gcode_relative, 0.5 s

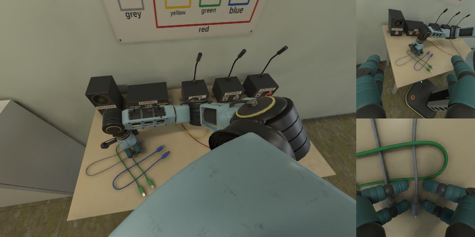R 416 -63 -7, 0 0 -100, 97 -24 0, 17, tips 18 -17 109, 19 17 109, -19 17 109, -19 -17 109. L 325 296 361, 31 -81 -49, -81 -49 31, 112, tips 19 66 131, 19 -66 131, -19 -66 131, -19 66 131. Base. Head -45 56. Camera 101 -49 579, 39 -40 -83, -71 -71 0

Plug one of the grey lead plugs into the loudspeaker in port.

T1 G91 G1 X0.3 Y-0.3 Z-0.7 A0.0 B0.0 C0.0 S8.1
T1 M100 (thumb) 0.0 -3.9 0.3
T1 M100 (index) 0.0 -5.2 0.0
T1 M100 (middle) 0.0 0.0 -0.9
T1 M100 (ring) 0.0 0.0 -0.9
